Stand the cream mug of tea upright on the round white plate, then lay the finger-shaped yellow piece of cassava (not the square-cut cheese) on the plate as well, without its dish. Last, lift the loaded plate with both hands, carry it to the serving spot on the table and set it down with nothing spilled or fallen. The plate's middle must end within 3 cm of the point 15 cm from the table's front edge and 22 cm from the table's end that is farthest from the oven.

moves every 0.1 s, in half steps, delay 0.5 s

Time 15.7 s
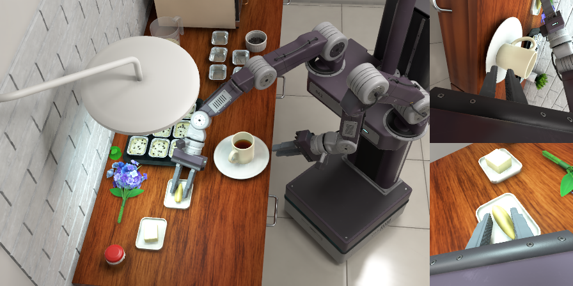C553 R442900494467564431409500542037e516833572 L527885528419553526450415516017e589786513

hold
R504496501500500500497
R502496502
hold
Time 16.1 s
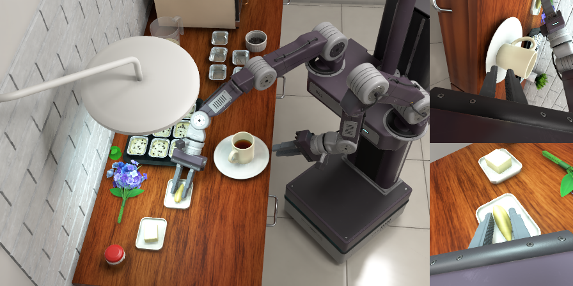C553 R442900494468564431409500542031e516834572 L527885528419553526450415516017e589786513

hold
hold
R504476503
R507454509500498500500
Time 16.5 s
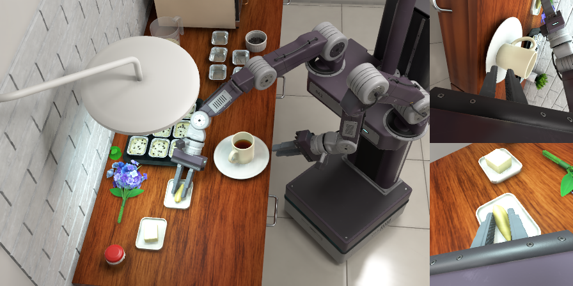C553 R442900494468564431409500542026e516833572 L527885528419553526450415516017e589786513

R521442523500492502500
R538442539500484502500
R550450560502480500500
R561462577502478500500
